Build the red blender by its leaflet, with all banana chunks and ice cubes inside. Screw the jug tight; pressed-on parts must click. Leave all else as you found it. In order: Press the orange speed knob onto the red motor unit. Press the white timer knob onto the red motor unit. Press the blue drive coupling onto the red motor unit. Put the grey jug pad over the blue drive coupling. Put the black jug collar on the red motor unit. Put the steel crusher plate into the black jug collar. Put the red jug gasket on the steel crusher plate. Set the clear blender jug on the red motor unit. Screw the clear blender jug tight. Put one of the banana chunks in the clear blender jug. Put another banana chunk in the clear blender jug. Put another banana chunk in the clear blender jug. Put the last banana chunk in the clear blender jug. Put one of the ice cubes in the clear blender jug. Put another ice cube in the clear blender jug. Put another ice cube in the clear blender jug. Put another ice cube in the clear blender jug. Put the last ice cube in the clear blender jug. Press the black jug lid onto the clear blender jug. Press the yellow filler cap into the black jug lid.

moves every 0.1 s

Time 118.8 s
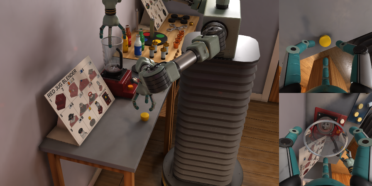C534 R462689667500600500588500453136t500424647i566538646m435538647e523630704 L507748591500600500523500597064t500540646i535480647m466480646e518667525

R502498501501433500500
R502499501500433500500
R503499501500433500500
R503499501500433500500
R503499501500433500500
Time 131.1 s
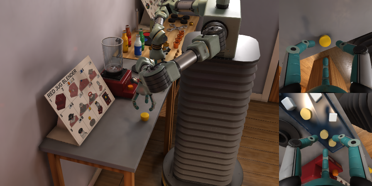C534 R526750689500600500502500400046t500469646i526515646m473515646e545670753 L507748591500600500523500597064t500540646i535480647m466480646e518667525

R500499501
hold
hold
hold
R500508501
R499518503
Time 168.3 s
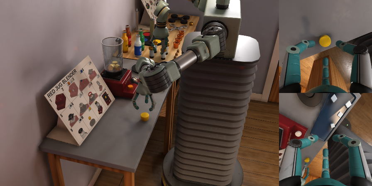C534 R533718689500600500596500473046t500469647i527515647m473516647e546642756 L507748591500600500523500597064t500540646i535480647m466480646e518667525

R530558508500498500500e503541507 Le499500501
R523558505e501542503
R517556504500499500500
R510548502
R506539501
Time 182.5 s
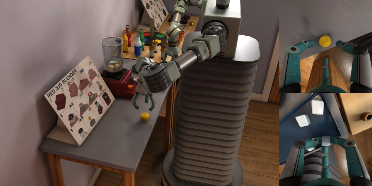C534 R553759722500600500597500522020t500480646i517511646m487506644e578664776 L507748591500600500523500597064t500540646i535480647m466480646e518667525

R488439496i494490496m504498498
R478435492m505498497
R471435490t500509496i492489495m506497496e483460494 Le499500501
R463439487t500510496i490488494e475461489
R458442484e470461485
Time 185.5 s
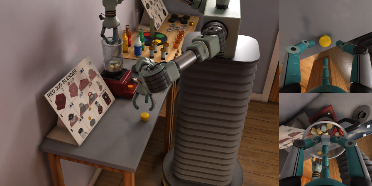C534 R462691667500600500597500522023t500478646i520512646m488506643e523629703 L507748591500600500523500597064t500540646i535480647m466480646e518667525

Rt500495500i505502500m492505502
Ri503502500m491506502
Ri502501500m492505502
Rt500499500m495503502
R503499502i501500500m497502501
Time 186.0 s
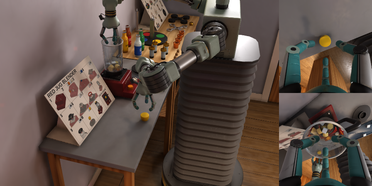C534 R462691667500600500597500522037t500473646i523514646m478513646e523629703 L507748591500600500523500597064t500540646i535480647m466480646e518667525

R504499502m498501501
hold
hold
hold
R504483503500499500500t500497500i503502500m497502500
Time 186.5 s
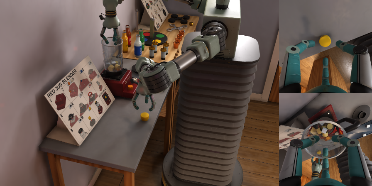C534 R462691667500600500597500522039t500472646i524514646m476514646e523629704 L507748591500600500523500597064t500540646i535480647m466480646e518667525

R508470506500497500500
R519464515500491500500t500497500
R531472524500484500500
R540486531500479500500
R543498534500476500500
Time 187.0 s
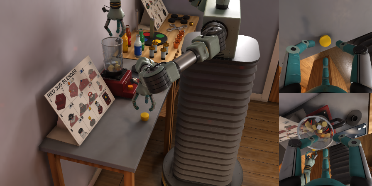C534 R470681673499600500593500537046t500469646i527515646m473515646e529620715 L507748591500600500523500597064t500540646i535480647m466480646e518667525

R544508534500476500500
R543513533500476500500
R543518532500476499500
R543521532500476499500
R544524533500476499500
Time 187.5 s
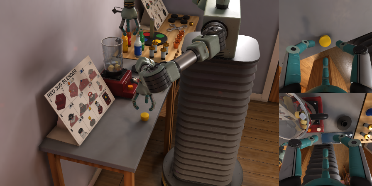C534 R487687687499600500574500567046t500469646i527515646m473515646e538620737 L507748591500600500523500597064t500540646i535480647m466480646e518667525

R544526533500476500500
R544529533500476499500
R543531533500476499500
R543534533500476499500
R542537533500476500500
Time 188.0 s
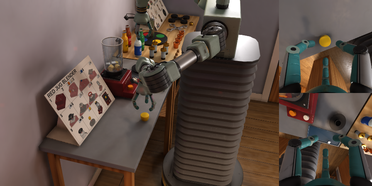C534 R505699701500600500546500589046t500469646i527515646m473515646e550625754 L507748591500600500523500597064t500540646i535480647m466480646e519667525

R543540533500477500500
R542543532500477500500
R541546531500478500500
R539550529500478499500
R536553527500480500500
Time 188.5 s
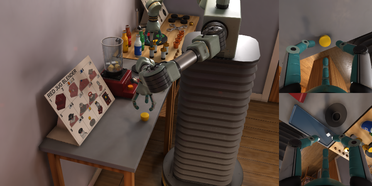C534 R522718715500600500515500599046t500469646i527515646m473515646e563636768 L507748591500600500523500597064t500540646i535480647m466480646e518667525

R532556524500482500500
R527557519500485500500e513531511
R521555514500489500500e508534507
R514548509500493500500e503534504
R508539505e502531502
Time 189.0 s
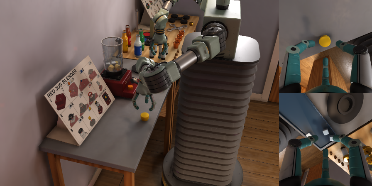C534 R533742723500600500494500600046t500469646i527515646m473515646e569650773 L507748591500600500523500597064t500540646i535480647m466480646e518668525

R503526502
R502518501
R501509500
hold
hold
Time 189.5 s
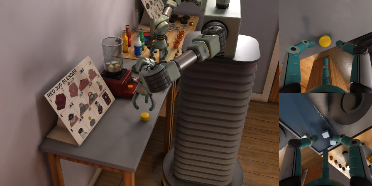C534 R533750723500600500493500600046t500469646i527515646m473515646e569656773 L507748591500600500523500597064t500540646i535480647m466480646e518667525

hold
hold
hold
R500499499
R499499498
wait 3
R502508500500498500500
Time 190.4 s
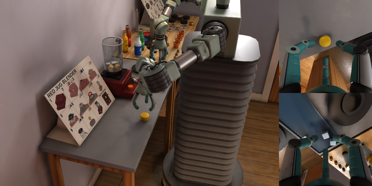C534 R533750723500600500493500600046t500469646i527515646m473515646e568656772 L507748591500600500523500597064t500540646i535480647m466480646e518667525

R502518500
R502527500500497500500
R501529500
R501526500
R501520500
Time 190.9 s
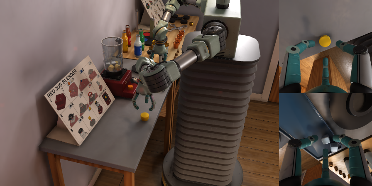C534 R533760723500600500490500599046t500469646i527515646m473515646e566662771 L507748591500600500523500597064t500540646i535480647m466480646e518667525

R501511500
hold
hold
Rt500504500i497498500m503498500
Rt500511500i490494500m510494500
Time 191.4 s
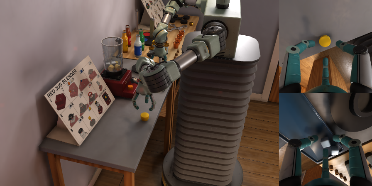C534 R533763723500600500490500599045t500470646i527515646m474515646e566664770 L507748591500600500523500597064t500540646i535480647m466480646e518667525

Rt500511500i490494500m510494500
Rt500512500i490494500m510494500
Rt500501499i498499499m502499499
Rt500504497i494497496m506496496
Rt500508495i489494493m511493493
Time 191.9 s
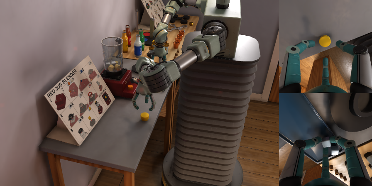C534 R533763723500600500490500599026t500479646i518511646m482511646e566664770 L507748591500600500523500597064t500540646i535480647m466480646e518667525

Rt500510496i488493494m512493494
Rt500510496i490493495
Ri491493496m510493495
Ri492493496m509493495
hold
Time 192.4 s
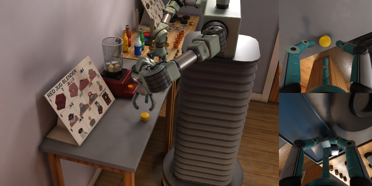C534 R533763723500600500490500599023t500479646i516510645m484511645e566664770 L507748591500600500523500597064t500540646i535480647m466480646e518667525

hold
R501485499i492492495m508492495
R500469499
R496449496
R491439492m507491496
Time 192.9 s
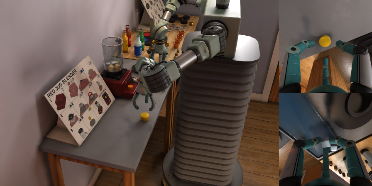C534 R532756723500600500490500599023t500479646i516510645m484510645e567659772 L507748591500600500523500597064t500540646i535480647m466480646e518667525

R484434486e490459495
R479434482i493492496
R474436477
R471438475
R467441472
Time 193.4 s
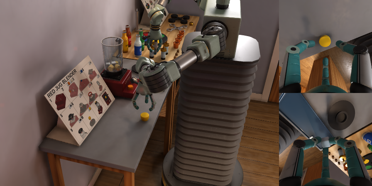C534 R523729715500600500490500599023t500479646i516510645m484510645e561643768 L507748591500600500523500597064t500540646i535480647m466480646e518667525

R465443471
R463445469
R462447468
R461450467t500511495i494492497m507491496
R460452466
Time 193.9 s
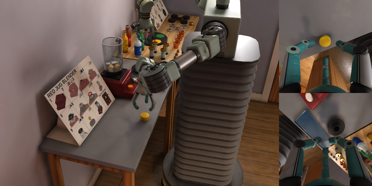C534 R507706702500600500490500599023t500478646i516509645m484510645e550629756 L507748591500600500523500597064t500540646i535480647m466480646e518667525

R458453465
R457455464
R455457463
R454461462
R452464461t500512495i495492496m506491496
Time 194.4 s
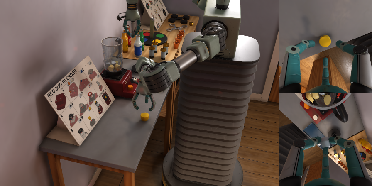C534 R488688687500600500490500599023t500478646i516509645m484509646e538619736 L507748591500600500523500597064t500540646i535480647m466480646e518667525

R452469460
R451477459
R451487460
R458506466
R469524475
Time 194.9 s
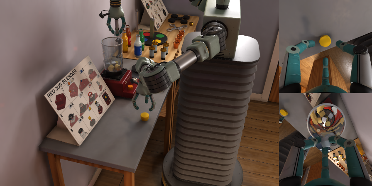C534 R467679669501600500490500599024t500478646i518508645m483508646e527619708 L507748591500600500523500597064t500540646i535480647m466480646e518667525

R483533487
R493532496t500510496i495494497m505494497
R500521500t500504499i498498499m502498499
R502512501t500499500i501500500m499500500
Rt500498500i502501500m498501500
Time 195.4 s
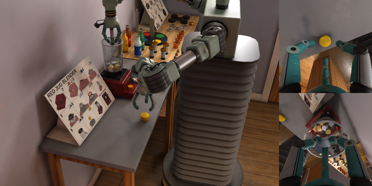C534 R462691666500600500490500599026t500477647i518508646m482509646e523628702 L507748591500600500523500597064t500540646i535480647m466480646e518667526

Rt500497500i503501500m497501500
Rt500496500i504502500m497502500
R502499501i504503500m496503500
Ri503504501m496503501
Rm497503501
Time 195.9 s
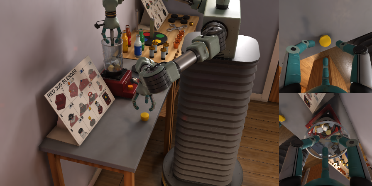C534 R462692666500600500490500599036t500472647i523512646m478512646e523628702 L507748591500600500523500597064t500540646i535480647m466480646e518667525

hold
R503499502
R504499502i501501500
hold
hold
